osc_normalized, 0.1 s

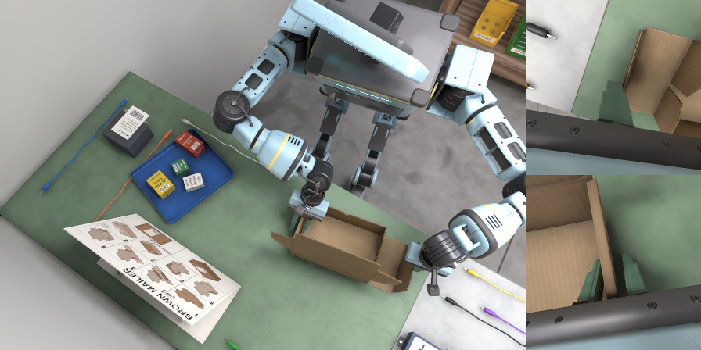R 560 -42 26, 54 -8 -84, 2 -99 11, 25. L 552 313 76, 1 1 -100, 2 -100 -1, 0. Base. Camera 908 50 1232, -36 -20 -91, -40 92 -5

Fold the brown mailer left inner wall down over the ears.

[0.000, 0.000, 0.000, 0.000, 0.000, 0.000, 0.54, 0.001, -0.045, 0.039, -0.004, -0.001, 0.002, 1.00, 0.000, 0.000, 0.000]
